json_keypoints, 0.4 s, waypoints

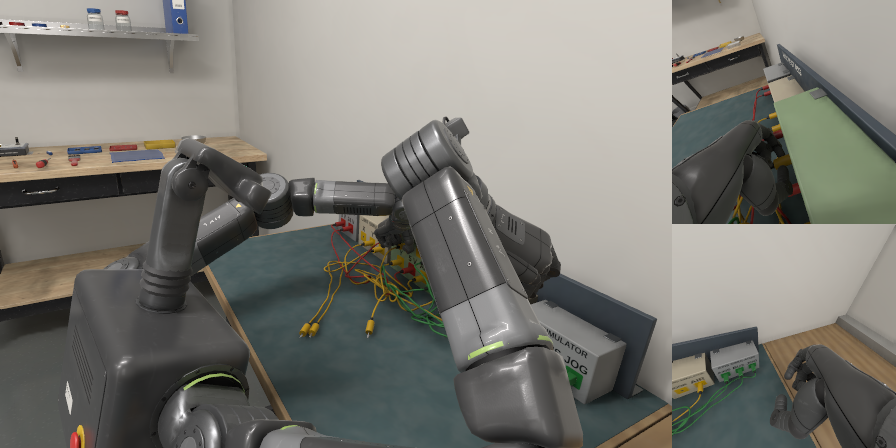R 442 -314 271, 39 27 -88, 57 -82 0, 13, tips 17 27 106, 18 67 108, 6 44 75, -10 40 67, -21 39 60. L 720 120 82, 37 -4 -93, -12 -99 0, 3, tips 15 -35 105, 18 -61 109, 6 -45 62, -11 -43 56, -22 -42 51. Base. Camera -39 -573 531, 57 74 -35, 80 -61 2
{"right": {"points": [395.3, -346.8, 376.2, 432.9, -300.4, 270.8, 451.6, -327.7, 270.7], "thumb": [17.1, 27.3, 106.4], "index": [17.5, 67.0, 107.7], "middle": [6.2, 43.9, 74.5], "ring": [-9.7, 40.2, 66.5], "little": [-21.2, 39.1, 59.7]}, "left": {"points": [675.7, 124.7, 193.9, 718.4, 108.4, 82.4, 721.1, 131.0, 82.4], "thumb": [14.9, -35.4, 105.0], "index": [17.8, -60.8, 108.9], "middle": [6.4, -45.3, 62.5], "ring": [-10.5, -43.3, 55.7], "little": [-22.1, -41.7, 50.7]}, "base": [0.0, 0.0, 0.000]}

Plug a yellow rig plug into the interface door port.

{"right": {"points": [394.7, -346.6, 376.4, 432.2, -300.1, 271.0, 451.3, -327.9, 270.9], "thumb": [17.0, 26.9, 106.2], "index": [16.7, 67.3, 107.6], "middle": [6.1, 44.1, 73.8], "ring": [-9.7, 40.2, 66.3], "little": [-21.0, 39.1, 59.8]}, "left": {"points": [673.5, 125.4, 197.8, 715.4, 105.7, 86.1, 719.0, 135.1, 86.2], "thumb": [15.0, -30.0, 105.0], "index": [17.8, -63.9, 107.4], "middle": [6.4, -44.5, 62.9], "ring": [-10.8, -43.7, 55.4], "little": [-21.7, -41.6, 50.7]}, "base": [-0.3, 0.1, 0.000]}
